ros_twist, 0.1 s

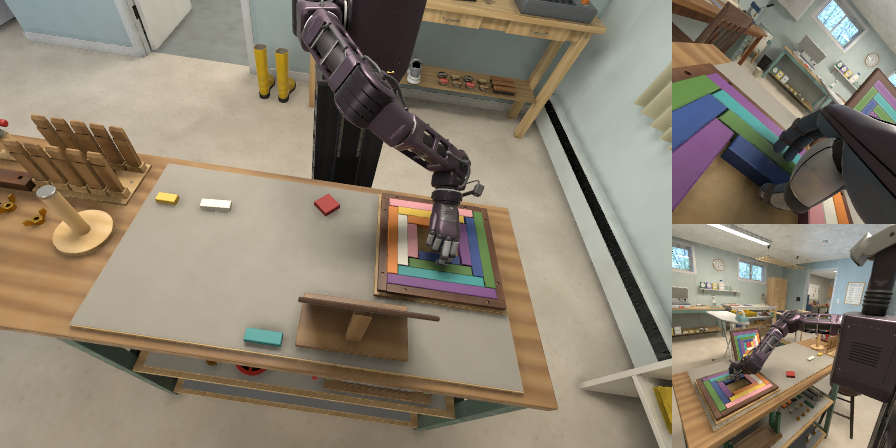R 546 108 50, 32 -7 -94, 92 -21 33, 32, tips 12 17 105, 20 62 106, 5 62 105, -8 34 56, -18 33 50. Base. Camera 890 -224 665, -58 13 -81, 10 99 9

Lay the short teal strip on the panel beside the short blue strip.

twist: {linear: {x: 0.008, y: 0.003, z: 0.088}, angular: {x: 0.16, y: 0.67, z: -0.01}}
gripper: {position: 0.032}
thumb: {thumb_x: 0.000, thumb_y: 0.000, thumb_z: 0.000}
index: {index_x: 0.000, index_y: 0.000, index_z: 0.000}
middle: {middle_x: 0.000, middle_y: 0.000, middle_z: 0.000}
ring: {ring_x: 0.000, ring_y: 0.000, ring_z: 0.000}
little: {little_x: 0.000, little_y: 0.000, little_z: 0.000}
cmd_vel: {linear: {x: 0.000, y: 0.000}, angular: {z: 0.00}}
